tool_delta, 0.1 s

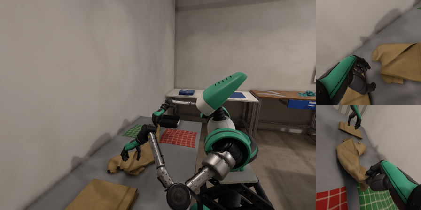R -11 529 1201, -13 99 -11, -77 -17 -61, 0, tips 15 51 120, 23 60 126, 5 53 123, -12 51 122, -28 53 109. L -152 544 770, -2 100 0, 98 2 -22, 46, tips 15 -16 124, 21 -77 126, 4 -77 125, -12 -78 122, -27 -80 109. Base. Camera 681, 0 29 96, 100 1 0

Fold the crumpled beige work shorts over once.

R500500500500500500501t504520488i497480492m500496498r500500500l500500500 L514513511499500483501t500500500i500500500m500501500r500499500 B500500500
